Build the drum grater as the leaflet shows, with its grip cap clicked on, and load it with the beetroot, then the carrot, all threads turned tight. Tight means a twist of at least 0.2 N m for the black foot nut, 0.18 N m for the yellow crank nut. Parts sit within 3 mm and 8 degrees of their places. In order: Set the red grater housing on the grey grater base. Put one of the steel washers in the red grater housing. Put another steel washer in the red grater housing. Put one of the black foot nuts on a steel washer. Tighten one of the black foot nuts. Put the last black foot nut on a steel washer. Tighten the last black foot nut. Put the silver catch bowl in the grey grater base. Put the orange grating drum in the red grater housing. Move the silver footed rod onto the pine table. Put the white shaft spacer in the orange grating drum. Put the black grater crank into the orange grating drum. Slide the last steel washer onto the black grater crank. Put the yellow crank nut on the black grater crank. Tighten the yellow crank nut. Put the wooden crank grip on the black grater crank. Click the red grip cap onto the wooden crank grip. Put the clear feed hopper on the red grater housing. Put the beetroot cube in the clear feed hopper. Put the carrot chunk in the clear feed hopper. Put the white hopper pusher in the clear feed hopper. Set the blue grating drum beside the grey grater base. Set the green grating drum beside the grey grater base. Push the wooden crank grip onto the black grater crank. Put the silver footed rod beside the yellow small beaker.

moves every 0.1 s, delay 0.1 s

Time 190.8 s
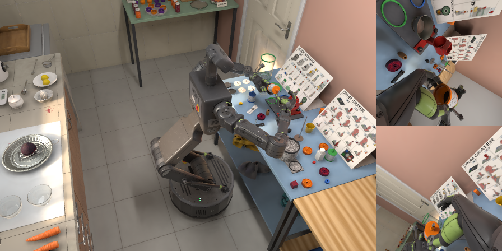C546 R643815622469500595595500531075t515502624i524592625m507592625r490540566l479540559e602801502 L631833655529456415446419524050t516485624i524421625m506421625r490458556l478458551e535840736

R505460477
R505461478e481477491
R505460478e482477494
R505463479e483479495
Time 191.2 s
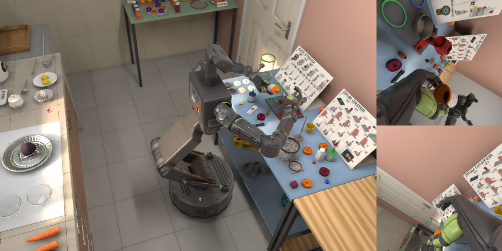C546 R646799612469500595595500531075t515502624i524592625m507592625r490540566l479540559e593791497 L631833655529456415446419524050t516485624i524421625m506421625r490458556l478458551e535840736

R502476487e489486497
R500490496e496494499
hold
hold
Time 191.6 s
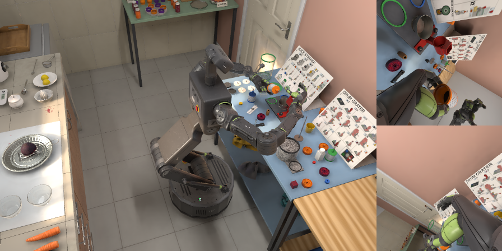C546 R647790607469500595595500531075t515502624i524592625m507592625r490540566l479540559e591787497 L631833655529456415446419524050t516485624i524421625m506421625r490458556l478458551e535840736

R498499500
hold
B500501496
B499503485
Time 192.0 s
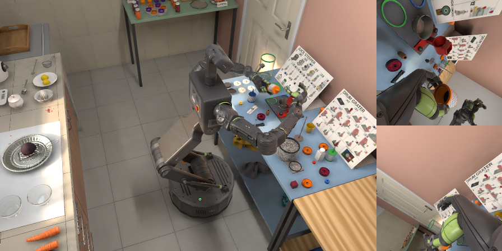C546 R647791607469500595595500531075t515502624i524592625m507592625r490540566l479540559e590787496 L631833655529456415446419524050t516485624i524421625m506421625r490458556l478458551e535840736

B498508470
Li497521496m500518496r500499500 B497512455
B497515443
B497517434
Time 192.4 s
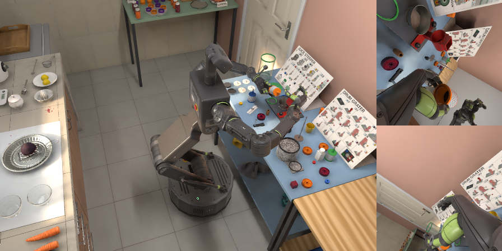C546 R644791598479500598598500521075t515502624i524592625m507592625r490540566l479540559e573788493 L633833647520456413449419529050t516485624i524421625m506421625r490458556l478458551e548840738

B497519430
B496519429
B496518432
B497515440
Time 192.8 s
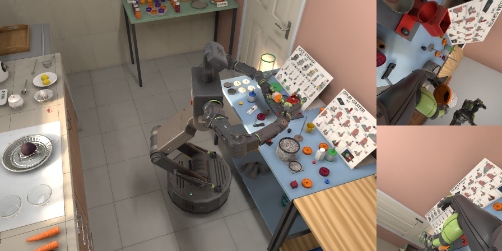C546 R635791580500500600600500500075t515502624i524592625m507592625r490540566l479540559e544787493 L635833631501456410456419539050t516485624i523421625m506421625r490457556l478458551e571840737

B498513451
B498509464
B499505479
hold
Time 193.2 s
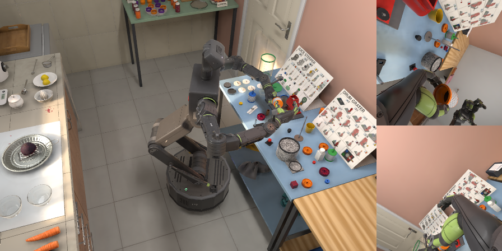C546 R628790570513500599599500487075t515502624i524592625m507592625r490540566l479540559e528788495 L634833621489456411462419545050t516485624i523421625m506421625r490457556l478458551e583840734

hold
hold
hold
hold
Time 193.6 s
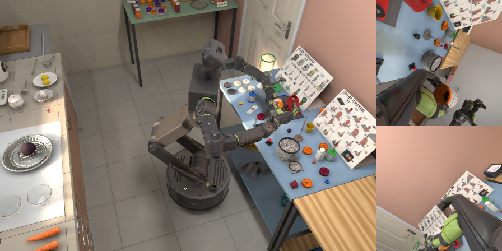C546 R628791569514500599599500486075t515502624i524592625m507592625r490540566l479540559e528788495 L634833620489456411462419545050t516485624i523421625m506421625r490457556l478458551e583840734

L503498524502499506500
L509498546505497512500
L511498556506496514500
L511497554506497514500
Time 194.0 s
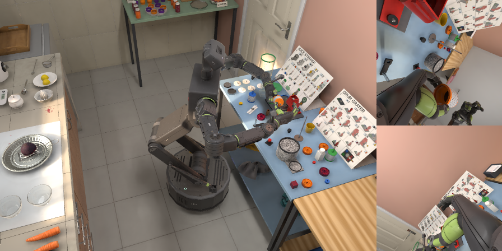C546 R628791569514500599599500486075t515502624i524592625m507592625r490540566l479540559e528788495 L637833632497459409470413540050t516485624i523421625m506421625r490457556l478458551e576833743

L511498553506497515500
L512497553506497515500
L513497553506497514500
L513497552506496514500
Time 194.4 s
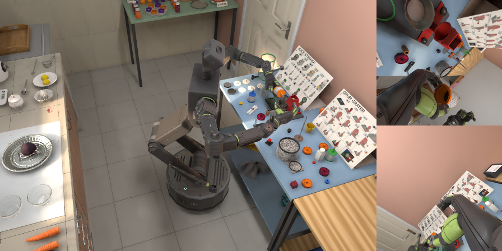C546 R628791570514500599599500486075t515502624i524592625m507592625r490540566l479540559e528787495 L642833655509469405489405530050t516485624i523421625m506421625r490457556l478458551e569825749

L513498552506496514500
L513498552506497514500
L513499551506497515500e501490501
L514502548506496516500
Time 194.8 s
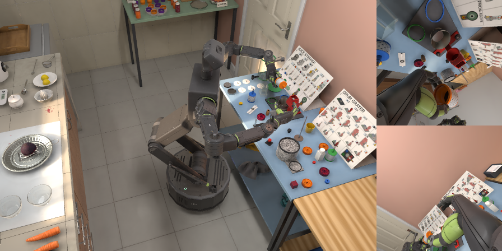C546 R628790570514500599599500486075t515502624i524592625m507592625r490540566l479540559e528787495 L649833678520481404509403521050t516485624i523421625m506421625r490457556l478458551e567820751

L515511540507496516500
L516523528507496516500
L517535513507496516500
L516544500507496516500
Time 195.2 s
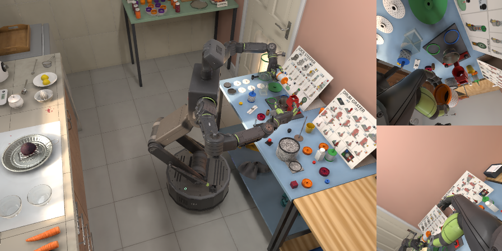C546 R628790570514500599599500486075t515502624i524592625m507592625r490540566l479540559e528787495 L656841694529496404531406513050t516485624i523421625m506421625r490457556l478458551e574821747

L515549492507497515500
L513546490506497514500
L507528493504498508500
hold
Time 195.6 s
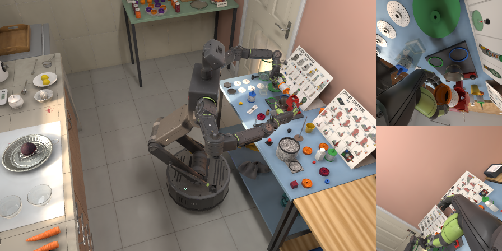C546 R628791570514500599599500486075t515502624i524592625m507592625r490540566l479540559e528787495 L662861691532511406551414507050t516485624i523421625m506421625r490457556l478458551e583826740

L499499500500499500500
hold
L500499499
L502501494498501499500
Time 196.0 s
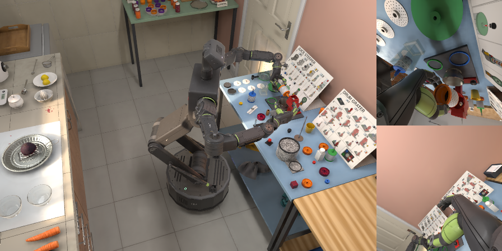C546 R628790570514500599599500486075t515502624i524592625m507592625r490540566l479540559e528788495 L662862691533512406551414507050t516485624i523421625m506421625r490457556l478458551e583827740

L503502489497502499500
L503503486496503499500
L503503486495503498500
L504504486495503498500
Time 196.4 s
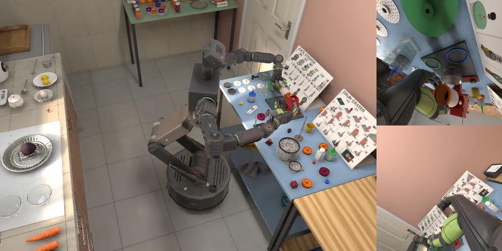C546 R628791570514500599599500486075t515502624i524592625m507592625r490540566l479540559e528788495 L664864687530507405550414509050t516485624i523421625m506421625r490457556l478458551e586829737

L504504486495502498500
L503504486495502498500
L503504487496502499500
L502501492
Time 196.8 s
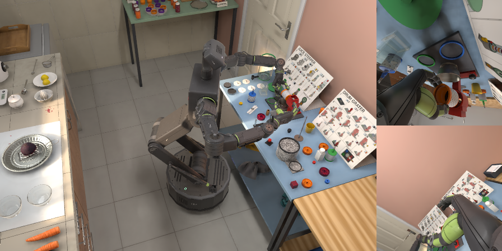C546 R628791570514500599599500486075t515502624i524592625m507592625r490540566l479540559e528788495 L665866681526499404548414514050t516485624i523421625m506421625r490457556l478458551e589832732

L500499497499501499500
Le501497500
L499499500500500500500
hold
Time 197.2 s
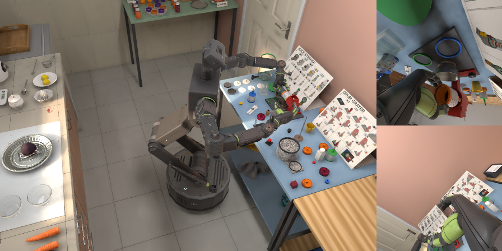C546 R628790570514500599599500486075t515502624i524592625m507592625r490540566l479540559e528787495 L666866679525498403548413515050t516485624i523421625m506421625r490457556l478458551e590832732

hold
L500499496500499500500
L502498492
L502498489
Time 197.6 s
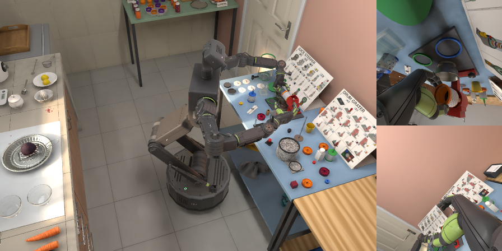C546 R628791570514500599599500486075t515502624i524592625m507592625r490540566l479540559e528787495 L666866678526498404548414515050t516485624i523421625m506421625r490457556l478458551e590832731

L502499488
L503499488
L503499489
L501499493
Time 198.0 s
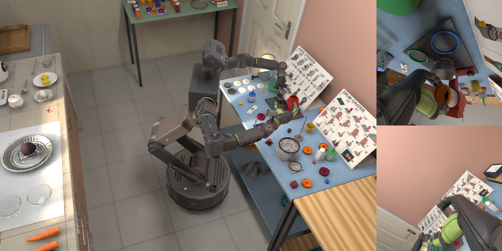C546 R628791570514500599599500486075t515502624i524592625m507592625r490540566l479540559e528787495 L668866673526498403548414515050t516485624i523421625m506421625r490457556l478458551e592833729

hold
hold
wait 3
L500499501
Lt502464490m501518495
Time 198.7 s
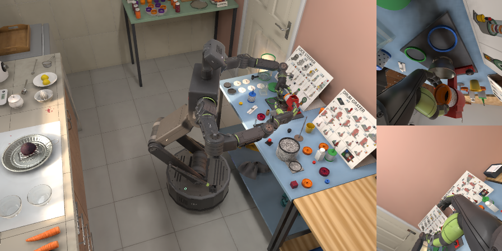C546 R628791570514500599599500486075t515502624i524592625m507592625r490540566l479540559e528787495 L668866672526498404548414515050t516485624i523421625m506421625r490457556l478458551e592833729

hold
L499498500
hold
hold
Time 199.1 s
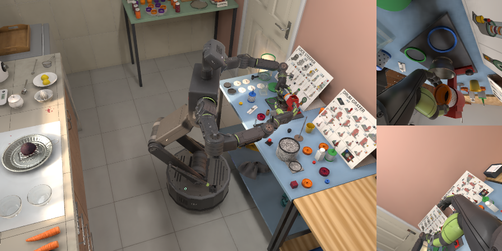C546 R628791570514500599599500486075t515502624i524592625m507592625r490540566l479540559e528787495 L668866672526498404548414515050t515486624i524421625m507421625r490457556l478458551e592833729

hold
hold
hold
L500499497500499500500
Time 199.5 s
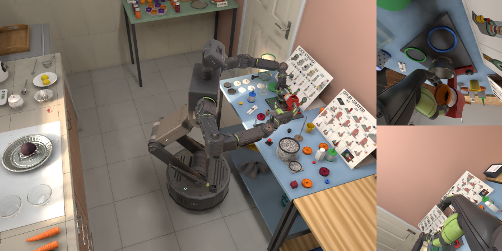C546 R628791570514500599599500486075t515502624i524592625m507592625r490540566l479540559e528787495 L668866672526498404548414515050t515486624i524421625m507421625r490457556l478458551e592833729

L501500493
L502500492
L502499492
L502499492
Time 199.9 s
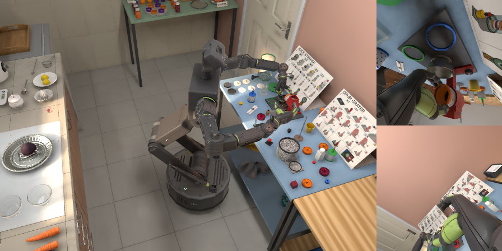C546 R628791570514500599599500486075t515502624i524592625m507592625r490540566l479540559e528787495 L669866670527498404548414515050t515486624i524421625m507421625r490457556l478458551e593833728

L502499491
hold
hold
L499498500
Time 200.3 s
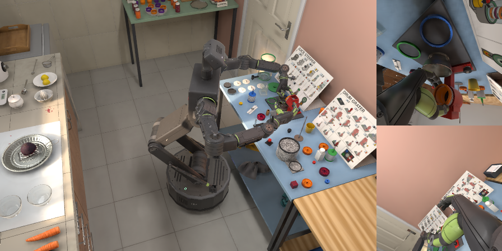C546 R628791570514500599599500486075t515502624i524592625m507592625r490540566l479540559e528787495 L670866667527498404548414515050t515486624i524421625m507421625r490457556l478458551e594833726

Lt504464490m499518495
Lt503472494i498515498m500514497
Lt501490499i499505500m500505499
Lt499501500i500499500m500499500
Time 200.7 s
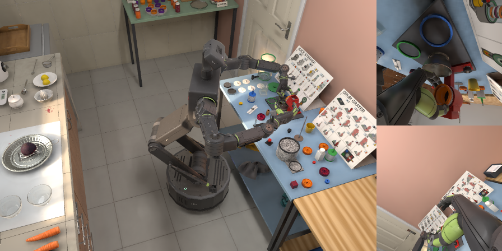C546 R628791570514500599599500486075t515502624i524592625m507592625r490540566l479540559e528787495 L670866667527498404548414515050t515486624i524420625m507420626r490457556l478458551e594833726

Lt499503500i500497500m500497500
Lt499505500i500495500m500495500
Lt500509500i500491500m500491500r500501502l500502504
Lt500506500i500493500m500494500r500502506l500501503
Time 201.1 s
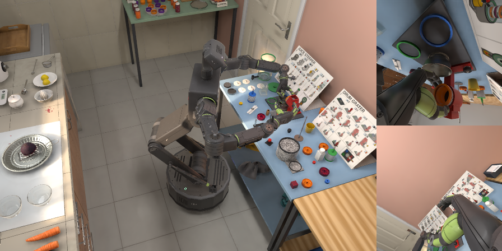C546 R628791570514500599599500486075t515502624i524592625m507592625r490540566l479540559e528787495 L670866667527498404548414515059t514490625i524416626m507416626r490457556l478458551e594833726

Lt501502500i500499500m499499500r500501504l501502505
L499499501501500501500
L499499502502499501500r500500502l500500502
L499498502503498501500t500499500l500500502
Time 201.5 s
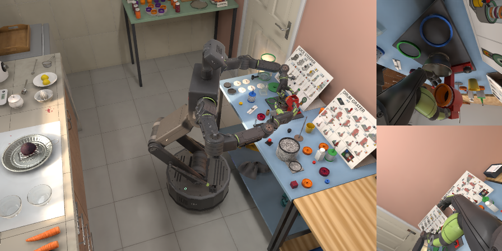C546 R628791570514500599599500486075t515502624i524592625m507592625r490540566l479540559e528787495 L670866667527499404549414514067t515494625i524413626m506413626r490459561l479461556e594833727

Lr500500502
L499498500501500500500r500500502
L499499500501500500500r500500502l501500502
Lr500500502
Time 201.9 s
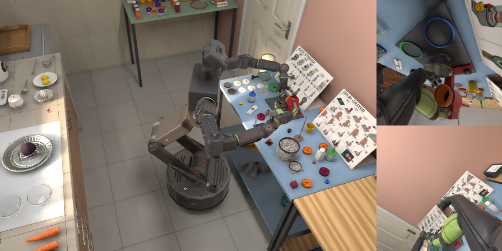C546 R628791570514500599599500486075t515502624i524592625m507592625r490540566l479540559e528787495 L670866667529502404549414513066t515494625i524413626m506413626r490459564l478461558e594832727

hold
Lt500496500i500504500m500505500r500501502l500500501
Lr500501501
Lt500496500i500504500m500505500
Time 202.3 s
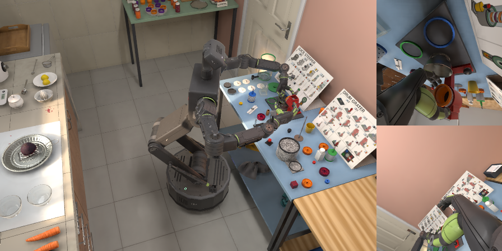C546 R628791570514500599599500486075t515502624i524592625m507592625r490540566l479540559e528787495 L670866667529502404549414513060t515491625i524416626m506417626r490460566l479461560e594832728

Lt500496500i500504500m500505500
Lt500496500i500505500m500506500
Lt500496500i500505500m500501500
Lt500501500i500500499m500501500
Lt501487499i499505499m500507498r500500499l500500499
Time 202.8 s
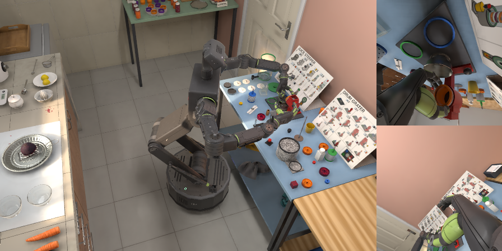C546 R628791570514500599599500486075t515502624i524592625m507592625r490540566l479540559e528787495 L670866667529503404549414513053t515488625i524420625m506420626r490460566l478461560e594832728

Lt502473495i499512498m500514496r500500497l501500497
Lt503464490i498518497m500519494
Lt502465491r500500497l501499497
Lt502464490i498520497m500521494r500500497l501500498
Ll500500498
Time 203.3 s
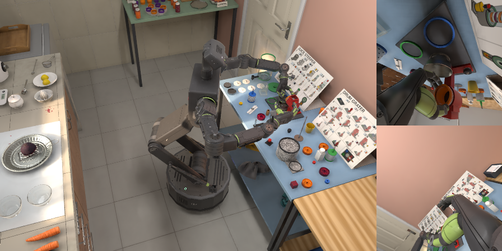C546 R628791570514500599599500486075t515502624i524592625m507592625r490540566l479540559e528787495 L670866667529502404549414513049t515486624i524421625m506421625r490460562l479460556e593832728

Lr500500497l500500498
hold
Lt502486495i499512497m499514496r500499497l500499498
Lt498521509i501492503m500492505r500500499l500500499
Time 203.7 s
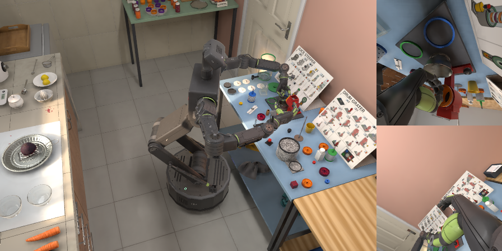C546 R628791570514500599599500486075t515502624i524592625m507592625r490540566l479540559e528787495 L670866667529502404549414513000t518450615i522441622m506443619r490460559l479460554e594832728

Lt497517509i501495503m501495506r500500507l500501506
Lt498513507i501498503m501497505
Lt499500502i501502501
Lt500496500i500505500m500505500
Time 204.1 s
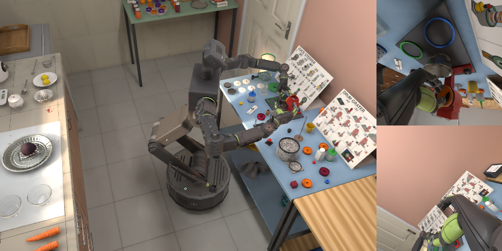C546 R628791570514500599599500486075t515502624i524592625m507592625r490540566l479540559e528787495 L670866667529502404549414513013t515466624i524438626m507439626r490460566l478461559e594832728

Lt500494500i500506500m500506500
Li500506500m500506500
Lt500496500i500506500m500506500
Lt500509500i500494500m500492500
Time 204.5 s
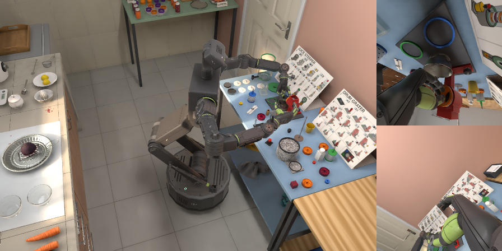C546 R628791570514500599599500486075t515502624i524592625m507592625r490540566l479540559e528787495 L670866667529502404549414513000t515460624i524444626m507446626r490460566l478461560e594832728

L500499498t500520500i500482500m500480500
L500499497
L500499496
L500498496t500507500
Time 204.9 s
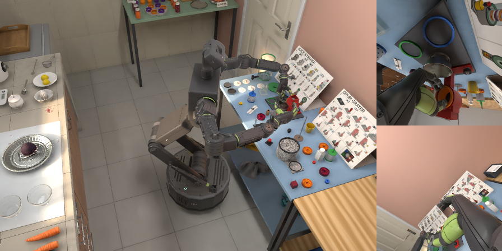C546 R628790570514500599599500486075t515502624i524592625m507592625r490540566l479540559e528787495 L671866667529503404549414513034t515477624i524427626m507428625r490460566l478461560e594832727

Lt500505501m500498500
Lt500505501m500498500
hold
Lt500504500
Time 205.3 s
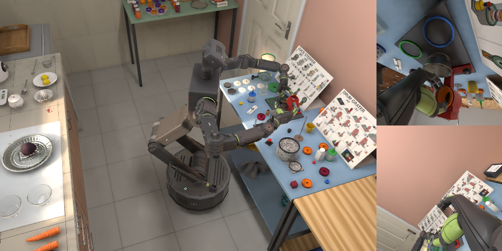C546 R628790570514500599599500486075t515502624i524592625m507592625r490540566l479540559e528787495 L671866667529502404549414513038t515479624i524426626m507426625r490460566l478461560e594832727

L499498499t500511500i500494500m499492500
L497498506t500517499i500489499m499486499
L495498514t500509500i500488500m499487500
L493498519t500502500i500494500m500495500
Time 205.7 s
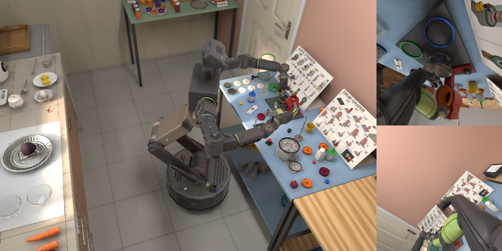C546 R628791569514500599599500486075t515502624i524592625m507592625r490540566l479540559e528787495 L670866669529503404549414512063t515493624i524417625m506414625r490460566l478461560e593832728

L494498519i500499500m501501500
L496498511m501503500
L498499504
hold
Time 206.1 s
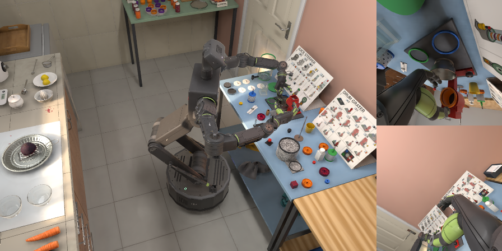C546 R628790570514500599599500486075t515502624i524592625m507592625r490540566l479540559e528787495 L668866674529502404549414513061t515491624i524416625m506415625r490460566l478461560e591832731

hold
R500491515505494500500t500507500i500492500m500493500 L485484494
R501483530511489501500t500512500i500487500m500488500 L469469487
R504479536515489501500t500511500i500487500m500488500e534507504 L462463486
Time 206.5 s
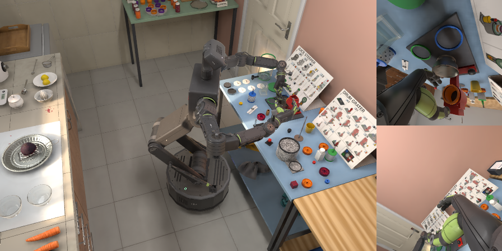C546 R628787576505492600600501495062t515508625i524584625m506586625r490540566l479540559e534787496 L662860671529503404549414513061t515491624i524416625m506415625r490460566l478461560e586830737

R508478534516492499500t500511500i500488500m500488500 L462464486
R515479529517496498500t500510500i500495500m500489500 L463464485
R520480525518500498500t500509500i500495500m500495500e540517510 L464464484
R524484520518505498500t500502500i500496500m500496500e539520512 L464463484
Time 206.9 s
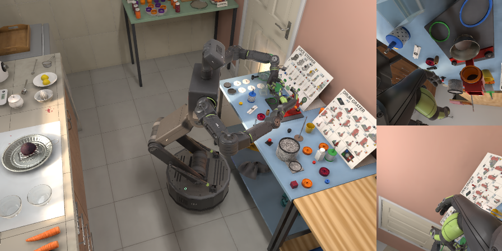C546 R634777589497468595600500503038t515520625i524574625m506572625r490540566l479540559e550793499 L647845665529503404549414513061t515491624i524416625m506415625r490460566l478461560e576824746

R527488517517509498500i500499500m500499500e537517514 L463463485
R528495512515513500500t500506499i499497500m500495499r500500499l500500499e533510516 L463464485
R529501509512516501500t500503500i500499500m500499500r500501500l500499500 L463464485
R528506506509518502500t501509498i499495499m500496499r500500499l500500499 L463463485
